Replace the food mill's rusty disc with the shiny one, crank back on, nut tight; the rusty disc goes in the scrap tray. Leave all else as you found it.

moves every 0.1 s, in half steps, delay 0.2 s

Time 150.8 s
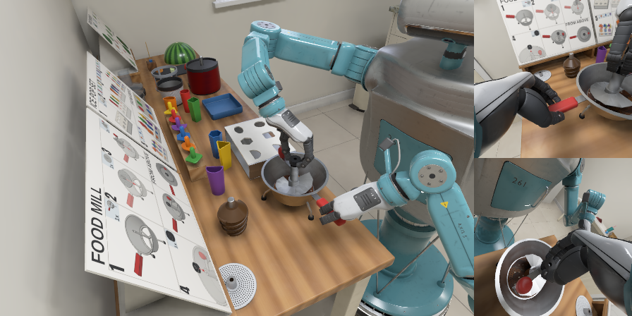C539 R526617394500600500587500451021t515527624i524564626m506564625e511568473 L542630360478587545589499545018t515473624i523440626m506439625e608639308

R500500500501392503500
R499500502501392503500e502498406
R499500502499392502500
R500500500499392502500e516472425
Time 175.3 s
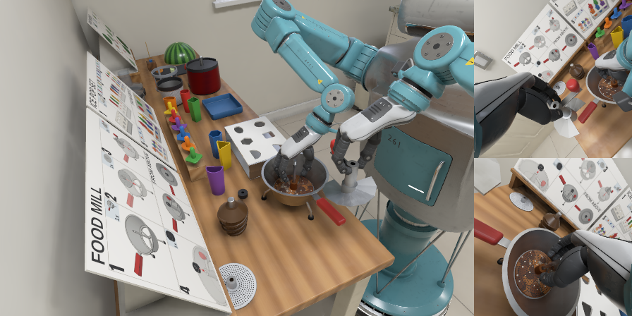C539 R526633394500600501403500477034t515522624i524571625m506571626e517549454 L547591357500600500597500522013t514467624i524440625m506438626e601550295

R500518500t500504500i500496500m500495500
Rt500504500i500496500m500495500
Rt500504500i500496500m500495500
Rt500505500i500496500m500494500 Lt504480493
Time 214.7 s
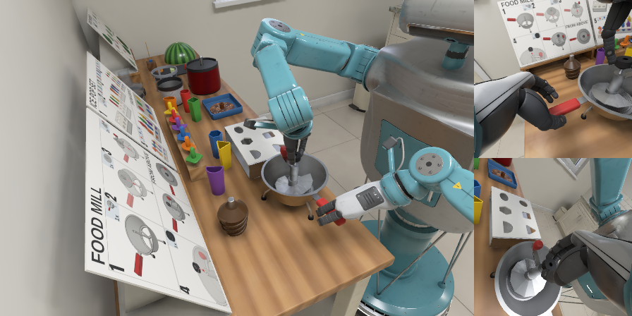C539 R526614394500600502546498589021t515527624i524564625m506564625e516558437 L542629360478587545590500544040t515480624i524426625m506425626e606590282

hold
hold
R500506500 Lt500498501i500502501m500503500
R500512500500504500500 Lt500495501i500504501m500505500
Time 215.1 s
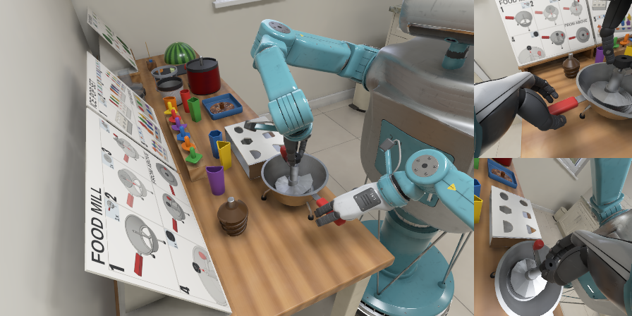C539 R526615394500600503546498589021t514527624i524563625m506564625e516558437 L542630360478587545590500544040t515480624i524426625m506425626e606590283

R500512500500524500500 Li500505500m500505500
R500504500500548500500e495500519 Lt500494500i500507500m500506500
R500502500499576502500 Lt500494500i500507500m500506500
R500502500499596504500e488500553 Lt500499500i500506500m500506500
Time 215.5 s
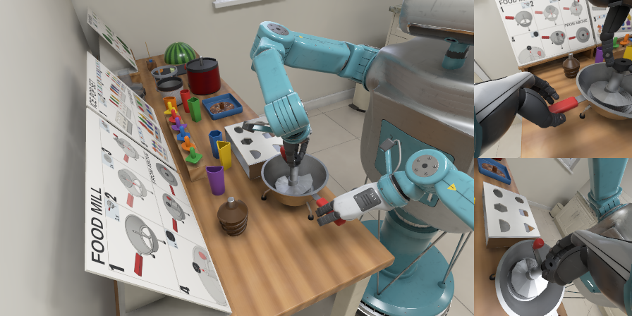C539 R526617394500600503560498580021t514527624i524563625m506564625e515559439 L542630360478587545590500544029t515475625i524431626m506431626e606590283

R500502500499604502500e491494569 Li500507500m500506500
R500502500499606502500 Lt500500499i500507499m500506499
R500502500499608502500e494508594 Li500505499m500506499
R500502500499608502500t503517495i499492498 Lt501493499i499503499m500502499
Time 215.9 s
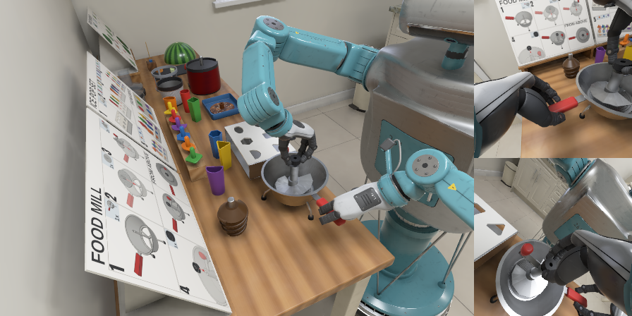C539 R526617394499600503598500520021t514527624i524563625m506564625e513558452 L542630360478587545590500544022t515475625i524439626m506439626e606590283

R500502500499606502500 Lt501485497i499505498m500503498
R500502500499606502500e514506597 Lt502478495i498508497m500506497
R500502500497606501500 Lt502479494i498510496m499508496
R500502500497606503500e534476579 Li498511496m499509496
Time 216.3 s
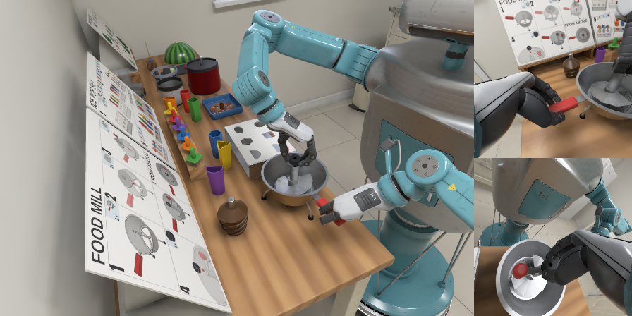C539 R526617394500600503583502445021t514527624i524563625m506564625e514559472 L542630360478587545590500544019t515473625i524439626m507439625e606590283

R500502500499602502500
R502502501499596502500e548432538
R502502501499584502500
R502500501499570502500
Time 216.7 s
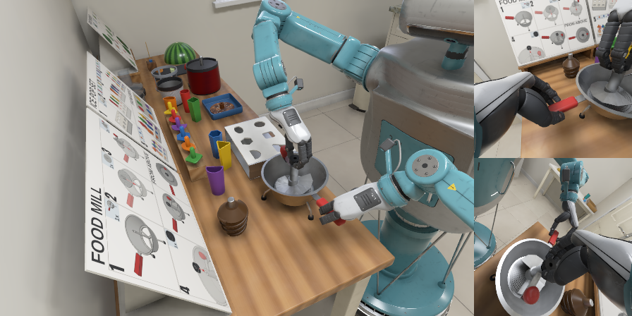C539 R526617394500600502524502403021t515527624i524563625m506564625e522551485 L542630360478587545590500544019t515473625i524439625m506439625e606590283

R500502500500562500500e545426479
R500502500500560500500e535444475
R502502501502560501500e517470479
R502502501502562501500e494496483
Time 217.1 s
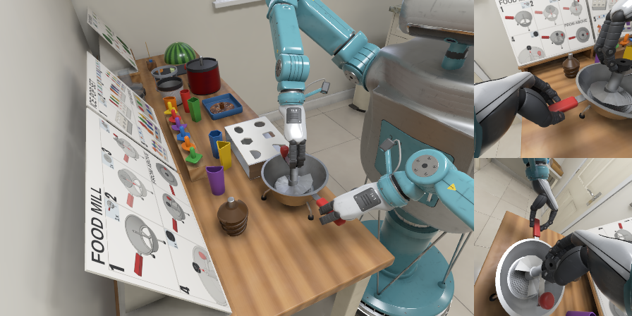C539 R526617394500600501477501403021t514527624i524563625m506564625e531536482 L542630360478587545590500544019t515473625i524439625m506439625e606590283

R500502500501564503500t505517495m499490496e478514479
R500502500501576503500e468520462
R498502499501594503500e459524433
R498502499499604502500e466514405
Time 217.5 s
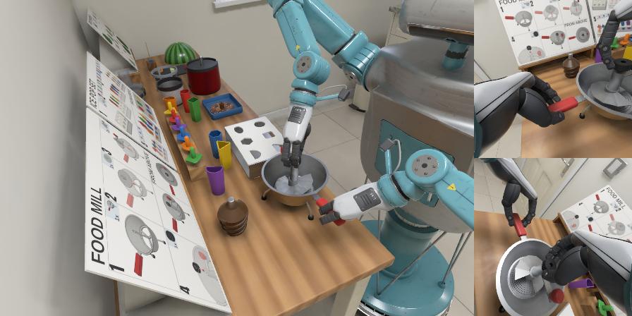C539 R526617394501600501435501424021t515528624i524563625m506564625e528537477 L542630360478587545590500544019t515473625i524439625m506439625e606590283

R500502500499608502500
R501500498501608503500m500492497
R501500498502608501500
R499502497502608501500e522488399
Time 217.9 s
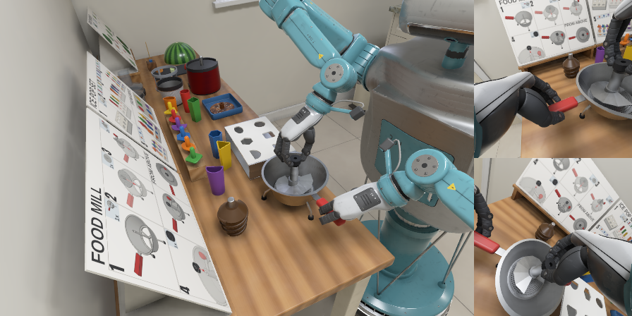C539 R526617394501600500400500491021t516527624i524563625m506563625e525537457 L542630360478587545590500544019t515473625i524439625m506439625e606590283

R498502499502608501500
R500500500502608501500
R500500500502606501500
R501500498502576501500
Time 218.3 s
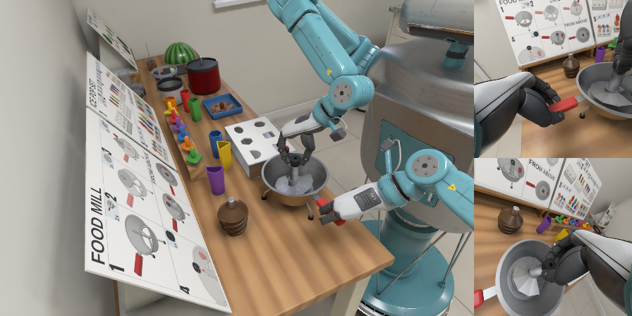C539 R526617394500600499423501563021t516527624i524563625m506563625e528536440 L542630360478587545590500544019t515473625i524439625m506439625e606590283

R501500498502536501500
hold
hold
Rt502516496m500493498
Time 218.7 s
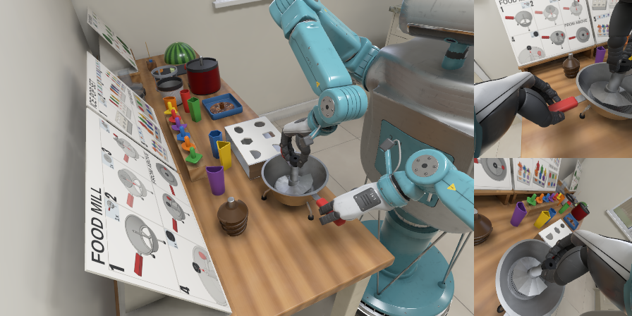C539 R526617394499600499449500586021t516527624i524563625m506563625e528537435 L542630360478587545590500544019t515473625i524439625m506439625e606590283

R499500497501494498500t501507498i499497499m500497499
R499502497501486498500t500499500i500501500m500500499
R500502500500474500500m500501500e503492508
R500500500500452500500t500498500i500501500m500501500
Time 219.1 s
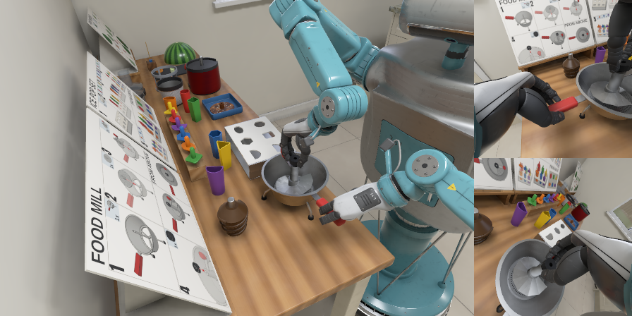C539 R526617394500600500445500584023t515526624i524564625m506564625e528538435 L542630360478587545590500544019t515473625i524439625m506439625e606590283

R500500500500432500500t500498500i500502500m500502500
R500500500500410500500t500496500i500504500m500504500
R500500500500396500500t500494500i500507500m500507500e488496570
R500500500500390500500t500496500
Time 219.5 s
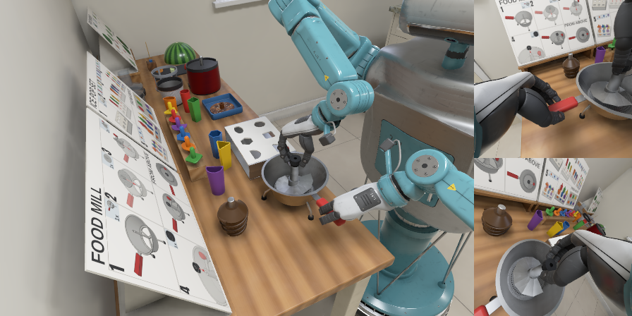C539 R526617394500600500413500550028t516524624i524567625m506567625e527536442 L542630360478587545590500544019t515473625i524439625m506439625e606590283

R500500500500390500500t500499500m501503500
R502500501500390500500m501501500e477530615
R502500501500390500500
R500498500500390500500e489554624
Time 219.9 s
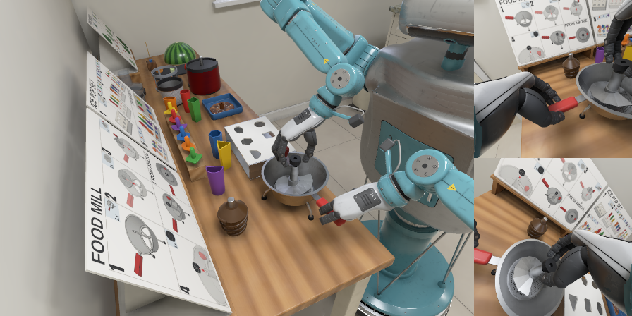C539 R526617394500600500404500472037t516520624i524572625m506572625e523539462 L542630360478587545590500544019t515473625i524439625m506439625e606590283

R499500502501394498500
R499500502499404497500
R497502501499414497500e503542559
R498502499500420500500
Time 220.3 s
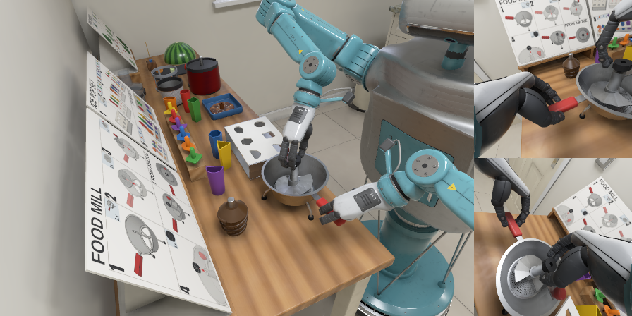C539 R526617394500600500450500413037t516520624i524572625m507573625e522551485 L542630360478587545590500544019t515473625i524439625m506439625e606590283

R499498497500420500500e484556520
R498500499500418500500e472578506
R497502501500412500500e468588490
R499500502500404500500
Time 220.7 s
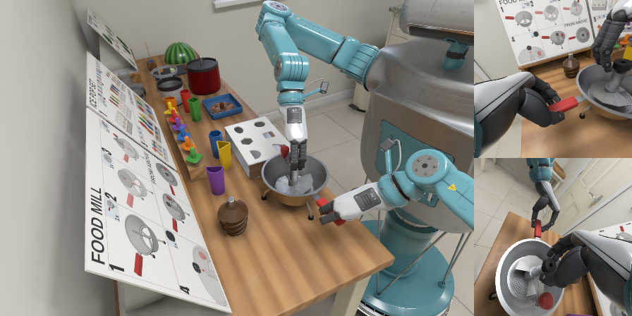C539 R526617394500600500506500400037t516521624i524572625m507573625e519562489 L542630360478587545590500544019t515473625i524439625m506439625e606590283

R500500500501396498500
R501500498500390500500
R501500498500388500500
R500500500500386500500e477512403
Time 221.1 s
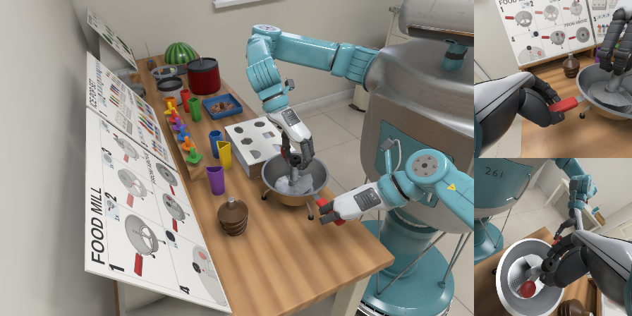C539 R526617394500600500571500430037t516521624i524572625m507573625e512573479 L542630360478587545590500544019t515473625i524439625m506439625e605590283

R500502500500386500500
R501502498502388501500e493490395
R501502498501388503500
R500498500500388504500e507482409
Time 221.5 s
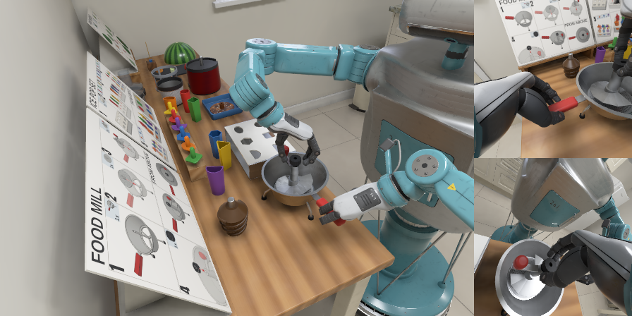C539 R526617394501600499600499504037t516521624i524572625m507573625e509575459 L542630360478587545590500544019t515473625i524439625m506439625e606590283

R500500500500388504500e516458420
R500500500502388505500e527426431
R499500502503404503500e529426447
R497498501502446501500
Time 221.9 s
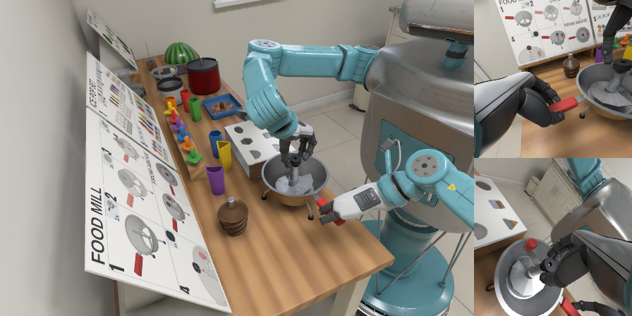C539 R526617394501600499566500575037t516521624i524572625m507573625e512566442 L542630360478587545590500544019t515473625i524439625m506439625e606590283

hold
hold
R500500500501500503500
Rt499505500i500495500m500495500e503494499
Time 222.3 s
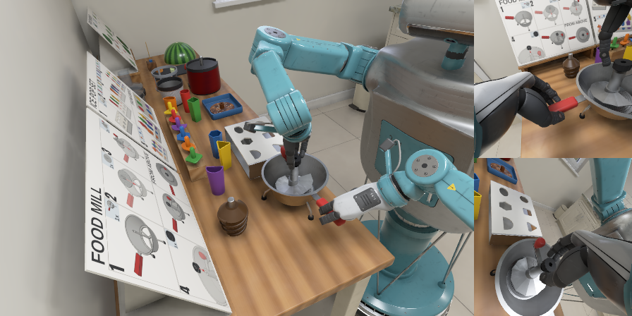C539 R526617394501600500547500588037t516521624i524572625m507573625e514562439 L542630360478587545590500544019t515473625i524439625m506439625e606590283

R500500500500502500500e505486498
Rt500505500i500495500m500495500e506482500 Lt501480494i499510497m500508497
R500500500500504500500t500504500i500494500m500495500
Rt500504500i500495500m500495500e504488500
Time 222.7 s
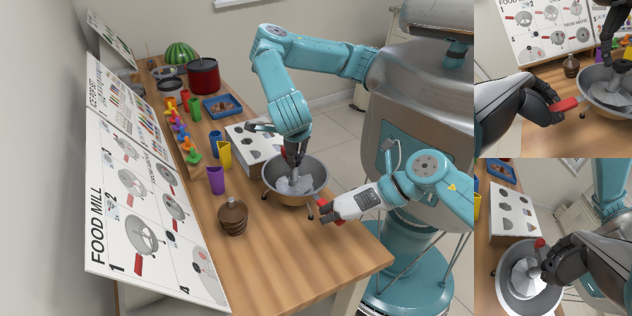C539 R526617394500600500547500588027t515525624i524568625m507568625e515559439 L542630360478587545590500544019t515473625i524439625m506439625e606590283

R500500500500502500500t500499500i500494500m500495500
R500500500500510500500t500502499i499498499m500499499
R500500500500528500500t501508498i499496498m500497498
R498500499500550500500t501514497i499495498m500496498
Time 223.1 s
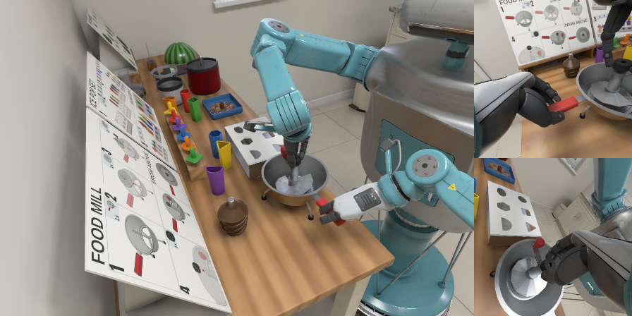C539 R526617394500600501551499586024t515525624i525564626m507564626e515558439 L542630360478587545590500544019t515473625i525439626m507439625e606590283

R500500500500578500500t502512497
R500500500500596500500m499495498
R500500500500604500500i498494498e490502571
R500500500500606500500t502512497i498493498m499494498
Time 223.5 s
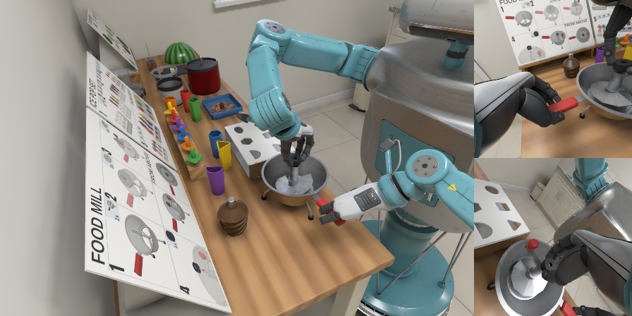C539 R526617394500600500587500550022t514527624i525564625m507565625e513560447 L542630360478587545590500544019t515473625i525439626m507439625e606590283

R500500500500606500500
R500500500500606500500
R500500500500606500500
R499500502500606500500
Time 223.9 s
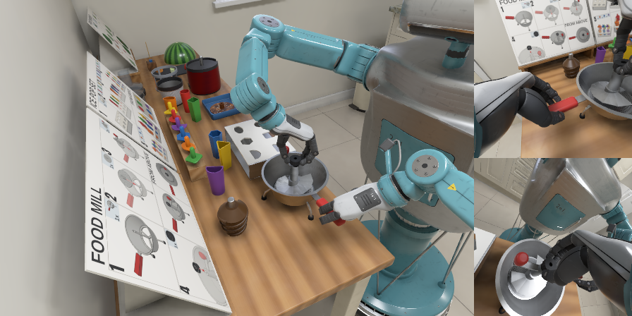C539 R526617394500600501597500476022t515527624i524564625m506564625e512560465 L542630360478587545590500544019t515473625i525439626m507439625e606590283

R499500502500606500500
R500500500500604500500e536470574
R500500500498600499500
R500500500498592499500e548432531
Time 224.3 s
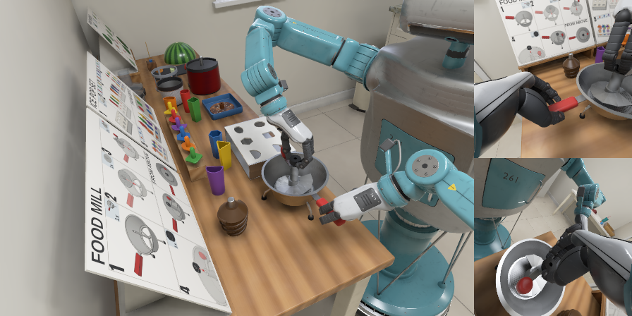C539 R526617394500600501553501415022t515527624i524564625m506564625e518557482 L542630360478587545590500544019t515473625i525439626m507439625e606590283

R500500500500578500500
R500500500500566500500
R499500502500562500500e542432480
R499500502500560500500e529454479
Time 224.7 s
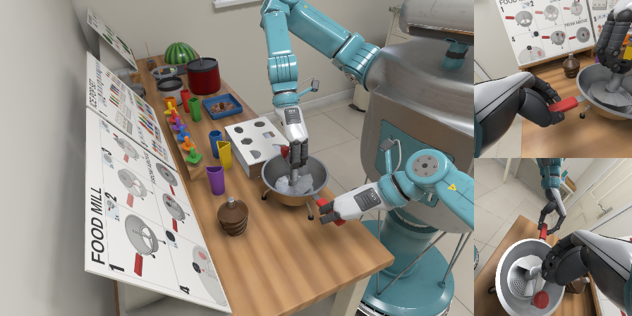C539 R526617394501600500497500400022t515527624i524564625m506564625e528541485 L542630360478587545590500544019t515473625i525439626m507439625e606590283

R502500501502560501500e511480483
R500500500502562501500e491504486
R500500500500566500500e477518482
R499500502500580500500e466522461
